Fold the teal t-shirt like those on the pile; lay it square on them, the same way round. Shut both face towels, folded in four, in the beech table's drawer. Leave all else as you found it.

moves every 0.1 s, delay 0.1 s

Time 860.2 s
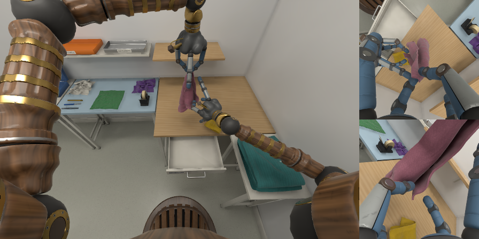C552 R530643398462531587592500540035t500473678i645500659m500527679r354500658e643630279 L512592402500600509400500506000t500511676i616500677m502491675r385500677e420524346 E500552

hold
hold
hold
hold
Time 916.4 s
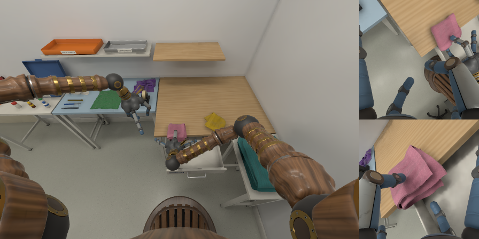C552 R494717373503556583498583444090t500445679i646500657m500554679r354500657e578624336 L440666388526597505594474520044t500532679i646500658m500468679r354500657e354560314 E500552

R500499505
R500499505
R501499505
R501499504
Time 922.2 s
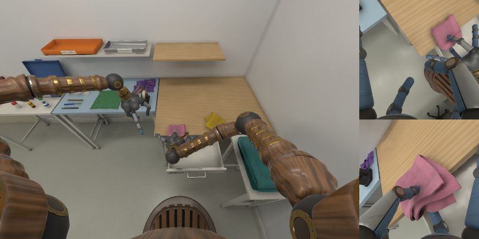C552 R494713380503556583498583444014t500488680i646500658m500522681r358500661e579620338 L440666388526597505594474520044t500532679i646500658m500468679r354500657e354560314 E500552

Rt500529479m500457469r507500505
Ri492500506m500459471r507500506
Ri492500506m500460471r505500503
Ri492500505r502500501
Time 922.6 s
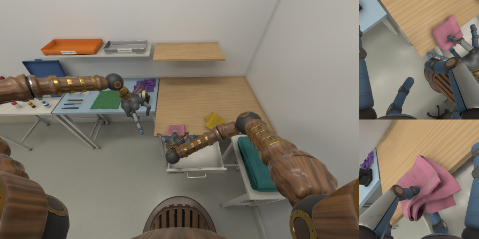C552 R494713380503556583498583444009t500489679i637500664m500517679r368500669e579620338 L440666388526597505594474520044t500532679i646500658m500468679r354500657e354560314 E500552

Ri492500505r503500502
Ri492500505r507500504
Ri493500504
Ri493500504r504500502
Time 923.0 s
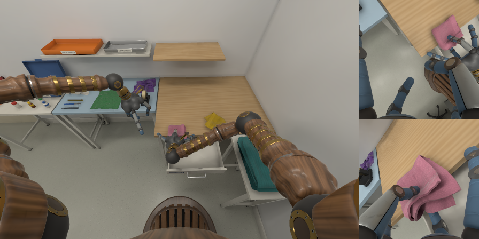C552 R494713380503556583498583444009t500489679i627500671m500517679r373500672e579620338 L440666388526597505594474520044t500532679i646500658m500468679r354500657e354560314 E500552

Ri493500504r504500502
Ri494500503r505500502
Ri494500503
Ri495500502r504500502
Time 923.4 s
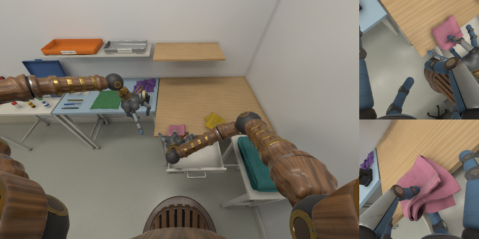C552 R494713380503556583498583444009t500489679i619500675m500517679r379500675e579620338 L440666388526597505594474520044t500532679i646500658m500468679r354500657e354560314 E500552

Ri497500502r504500502
hold
hold
R502494498499500500500
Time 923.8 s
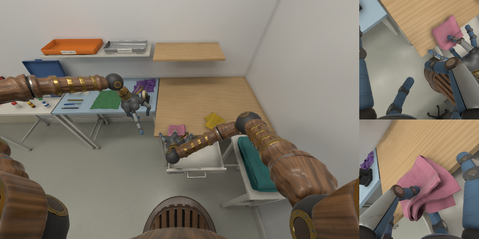C552 R494713380503556583498583444009t500489679i616500677m500517679r383500677e579620338 L440666388526597505594474520044t500532679i646500658m500468679r354500657e354560314 E500552

R502489498498500500500
R502487498
R502487497498500500500
R502486496498499500500
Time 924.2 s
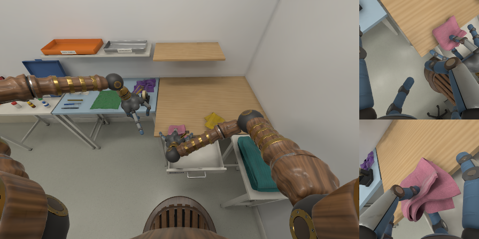C552 R494709380503558582498582442008t500489679i616500677m500517679r384500677e581618339 L440666388526597505594474520044t500532679i646500658m500468679r354500657e354560314 E500552

R502485496498499501500
R503485495497500501500r501500500
R504484495497500500500
R503482493496500500500
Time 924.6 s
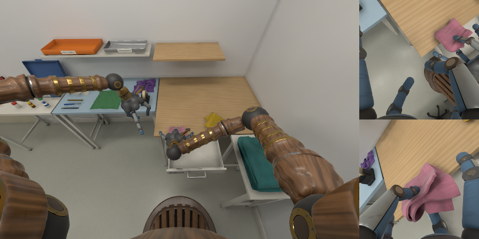C552 R495702378502561579498579439008t500489679i616500677m500517679r385500677e585614340 L440666388526597505594474520044t500532679i646500658m500468679r354500657e354560314 E500552

R504481491496500500500
R505483491496500500500
R505486490496500500500
R506491488496500500500
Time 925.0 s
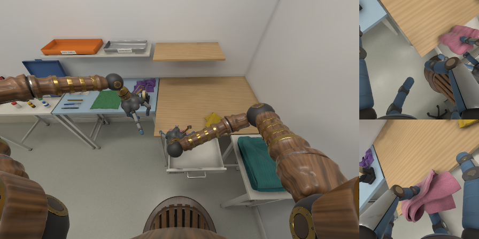C552 R496696375502566575498575434008t500490679i616500677m500518679r385500677e589610341 L440666388526597505594474520044t500532679i646500658m500468679r354500657e354560314 E500552

R507496486495501500500
R507500483495501500500
R507502482495500500500
R507504485496500500500
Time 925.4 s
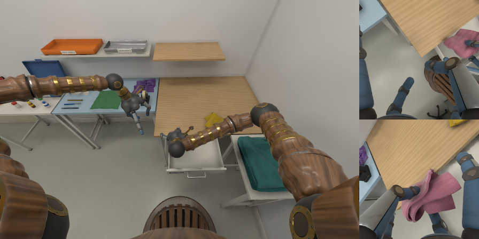C552 R499694367502572570498570428008t500490679i616500677m500518679r385500677e592609341 L440666388526597505594474520044t500532679i646500658m500468679r354500657e354560314 E500552

R506505489496500500500
R504507492496500500500
R503509494497500500500
R503512495498500500500
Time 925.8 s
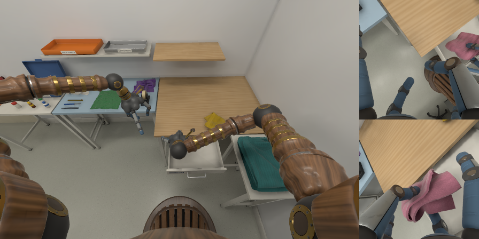C552 R501697363502576565498565424008t500490678i616500677m500518679r385500677e595610339 L440666388526597505594474520044t500532679i646500658m500468679r354500657e354560314 E500552

R503513496498500501500
R503514497498500501500
R502514498498500500500
R501514498498500500500
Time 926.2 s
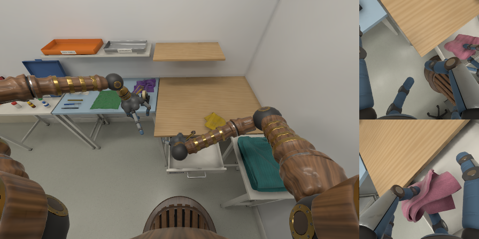C552 R502704362502578563498563422008t500490678i616500677m500518679r385500677e596612338 L440666388526597505594474520044t500532679i646500658m500468679r354500657e354560314 E500552

R501513498498500500500
R502508499
hold
hold
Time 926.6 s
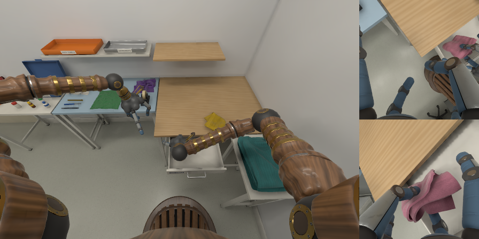C552 R502708362502579561498561421008t500490678i616500677m500518679r385500677e595614337 L440666388526597505594474520044t500532679i646500658m500468679r354500657e354560314 E500552

hold
hold
hold
hold
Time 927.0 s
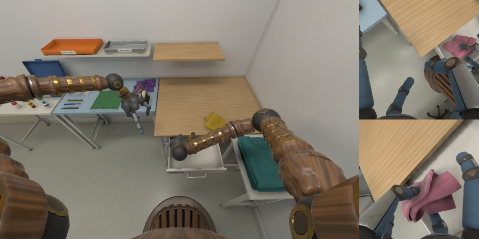C552 R502708362502579561498561421008t500490678i616500677m500518679r385500677e595614337 L440666388526597505594474520044t500532679i646500658m500468679r354500657e354560314 E500552

hold
hold
hold
hold
